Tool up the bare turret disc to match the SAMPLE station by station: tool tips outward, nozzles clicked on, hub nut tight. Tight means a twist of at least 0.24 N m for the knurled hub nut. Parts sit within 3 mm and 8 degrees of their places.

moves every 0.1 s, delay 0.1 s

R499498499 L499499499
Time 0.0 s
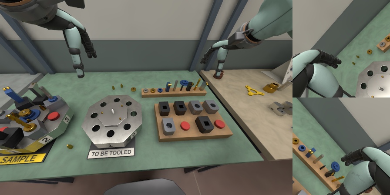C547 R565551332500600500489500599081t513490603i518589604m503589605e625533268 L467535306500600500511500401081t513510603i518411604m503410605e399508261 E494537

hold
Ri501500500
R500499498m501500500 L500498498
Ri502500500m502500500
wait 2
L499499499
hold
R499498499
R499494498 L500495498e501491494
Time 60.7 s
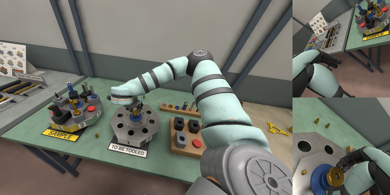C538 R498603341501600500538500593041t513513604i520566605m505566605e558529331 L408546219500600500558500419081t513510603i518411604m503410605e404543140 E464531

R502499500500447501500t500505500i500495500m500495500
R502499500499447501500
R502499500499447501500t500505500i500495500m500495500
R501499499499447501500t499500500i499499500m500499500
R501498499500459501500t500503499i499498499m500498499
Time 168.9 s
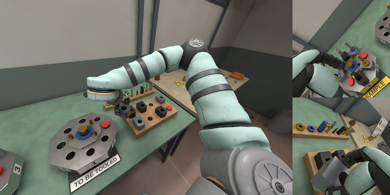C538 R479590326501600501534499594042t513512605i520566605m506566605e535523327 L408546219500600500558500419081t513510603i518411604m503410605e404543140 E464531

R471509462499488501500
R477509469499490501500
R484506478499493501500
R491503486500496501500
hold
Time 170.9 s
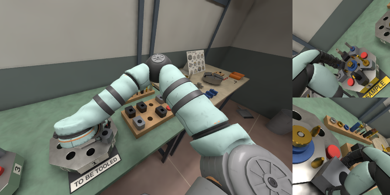C538 R465608309501600499516501599042t513512605i520566605m506567605e517536325 L408546219500600500558500419081t513510603i518411604m503410605e404543140 E464531

Re500500500
hold
hold
hold
R501499499t502520496i500490499m499490498
Rt501500500i500500501m500499500
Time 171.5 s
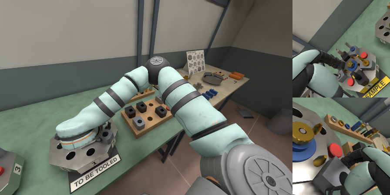C538 R465610309500600499517501599042t513512605i520567605m506567605e516536325 L407547219500600500558500419081t513510603i518411604m503410605e404543140 E464531

Rt500499500i500501500m500501500
Rt500499500i500501500m500501500
Rt500498500i500501500m500501500
Rt500498500i500502500m500502500
Rt500491499i500508499m500508499
Rt500493499i500508499m500509499
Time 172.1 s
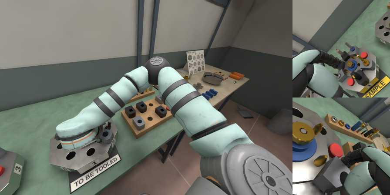C538 R465610309500600499516501599052t513507605i520572606m506572605e516536325 L407547219500600500558500419081t513510603i518411604m503410605e404543140 E464531

Rt500496500i500505500m500506500
Ri500500501m500500501
R502495500t500501500i500497500m500497500
R502489500
R502483500500501500500t500501500m500498500
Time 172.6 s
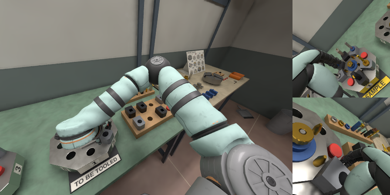C538 R465608309500600499516501599058t513504604i520574605m506575605e517535325 L408547219500600500558500419081t513510603i518411604m503410605e404543140 E464531

R503478501
R507480504500505500500t500495500i500506500m500505500
R514485509500512500500t500491500i500509500m500509500
R521490514500519500500t500492500
R528493518500525500500
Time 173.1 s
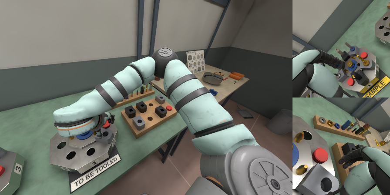C538 R470599313500600498534502594072t513497604i520582605m506582605e523529326 L408547219500600500558500419081t513510603i518411604m503410605e404543140 E464531

R531494520501527500500
R532496521501528499500
R532497520500528499500
R531498520500528500500
R531500521500529499500e524507508
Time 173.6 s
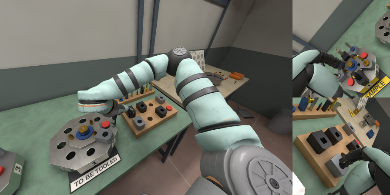C538 R487598325499600499577502564075t513495604i520583605m506583605e535529330 L407547219500600500558500419081t513510603i518411604m503410605e404543140 E464531

R532500521500529499500e524508507
R532500520501528499500e525508506
R532501520501528499500
R532502521500528500500
R531501521500528500500
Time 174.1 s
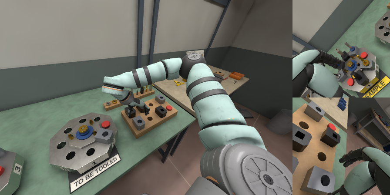C538 R504598336499600499599501513075t513495604i520583605m506583605e550534333 L407547219500600500558500419081t513510603i518411604m503410605e404543140 E464531

R531502520501528499500
R531503520501527499500
R531504520500527500500
R531504520500528500500
R531505520500528499500
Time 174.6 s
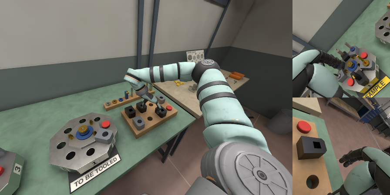C538 R521601348499600500591501460075t513495604i520583605m506583605e564538333 L407546219500600500558500419081t513510603i518411604m503410605e404543140 E464531

R531506520500528499500
R529508519501526500500
R526508517501523500500
R521507513500519500500
R514505508500513500500
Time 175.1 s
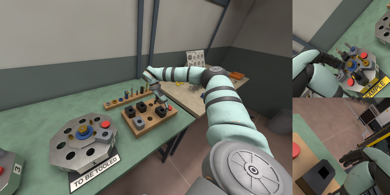C538 R535606358499600499563500422075t513495604i520583605m506583605e573543332 L407546219500600500558500419081t513510603i518411604m503410605e403543140 E464531

R508502504501506499500
R503500501501502499500
hold
hold
hold
hold
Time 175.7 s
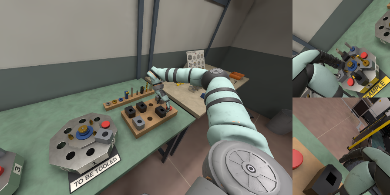C538 R538607360500600500558500419075t513495604i520583605m506583605e574544332 L407546219500600500558500419081t513510603i518411604m503410605e404543140 E464531

R501503498
R501508498
R500514498
R500518499
R501515499
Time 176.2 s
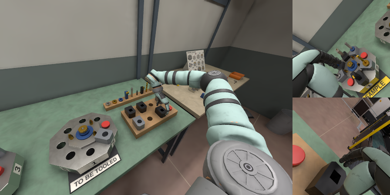C538 R537613359500600500558500419075t513495604i520583605m506583605e573547332 L407546219500600500558500419081t513510603i518411604m503410605e403543140 E464531

R501509499
hold
hold
Rt500503500i500497500m500497500
Rt500505500i500495500m500495500
Rt500505500i500495500
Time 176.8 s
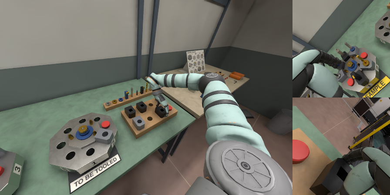C538 R538616359500600500558500419072t513497604i520581605m506582605e573549333 L407546219500600500558500419081t513510603i518411604m503410605e403543140 E464531

Rt500505500i500495500m500495500
Rt500505500i500495500m500495500
Rt499500500i500495500m500495500
Rt500506501i500497501m500497500
Rt501522499i499490500m500491499
Rt502537495i499484499m499485497
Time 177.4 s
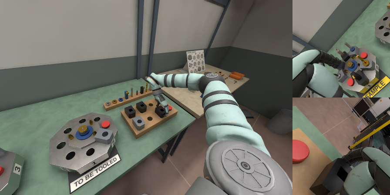C538 R538616359500600500558500419063t513500605i520576606m506576605e573549333 L407546219500600500558500419081t513510603i518411604m503410605e403543140 E464531

Rt503540493i499481499m499482497
Rt503540492i499480498
Rt503539492m500481496
hold
R501495499
R501488499
R500477499
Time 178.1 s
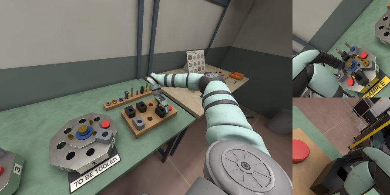C538 R538615359500600500558500419060t513503605i520575605m506575605e574548332 L407546219500600500558500419081t513510603i518411604m503410605e404543139 E464531

R500467498
R499459497500499500500
R496460496500497500500
R488466495500491500500
R478471494500483500500
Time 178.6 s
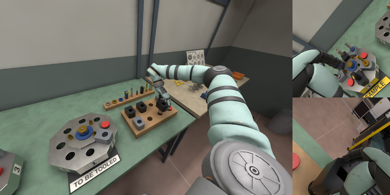C538 R536599359500600500561500421060t513503605i520575605m506575605e573538330 L407546219500600500558500419081t513510603i518411604m503410605e403543139 E464531

R470475492500476500500
R465478490500472500500
R463480489501471500500
R464482489501471500500
R465484489500471500500
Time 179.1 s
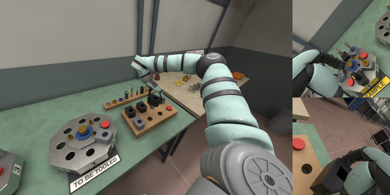C538 R519589355500600500592500460060t513503605i520575605m506575605e558528330 L408546219500600500558500419081t513510603i518411604m503410605e404543139 E464531

R464485490500471501500
R464486490500471501500
R465486490500471500500
R465487490500471500500
R464488490500470501500
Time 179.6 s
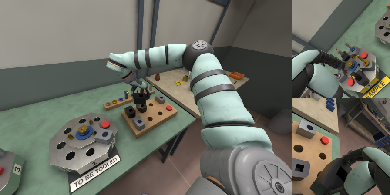C538 R498583350501600500599499516060t513503605i520575605m506575605e542522327 L408546219500600500558500419081t513510603i518411604m503410605e404543139 E464531

R465489490500470501500
R465489490500471501500
R465490491500471501500
R465491491500471501500
R465492491501471501500
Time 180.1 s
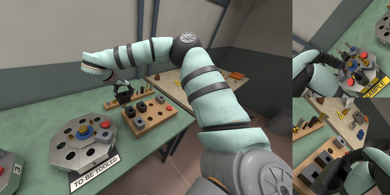C538 R478580345501600499574500567060t513503605i520575605m506575605e531519324 L408546219500600500558500419081t513510603i518411604m503410605e404543139 E464531

R466492491500470502500
R466493491500470502500e488507500
R466495491500471501500e488508500
R466497491500471501500
R465497491500471502500
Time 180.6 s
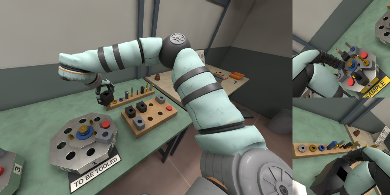C538 R458579340501600500526500597060t513503605i520575605m506575605e524521322 L408547219500600500558500419081t513510603i518411604m503410605e404543139 E464531

R465499492500471502500
R466502492500471501500
R466506491499470501500
R467510492499470502500
R470515494500474502500
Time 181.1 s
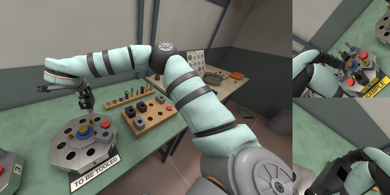C538 R437584335502600500469501595060t513503605i520575605m506575605e518529323 L408547219500600500558500419081t513510603i518411604m503410605e404543140 E464531

R475522494500478502500
R484523496500485502500
R493518498500493502500
R499509499499497501500
hold
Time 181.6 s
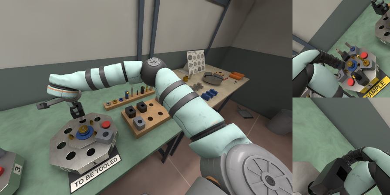C538 R427597333501600500442500581060t513503605i520575605m506575605e514538324 L408547219500600500558500419081t513510603i518411604m503410605e404543139 E464531

R503495500500501501500
hold
R502495500
hold
hold
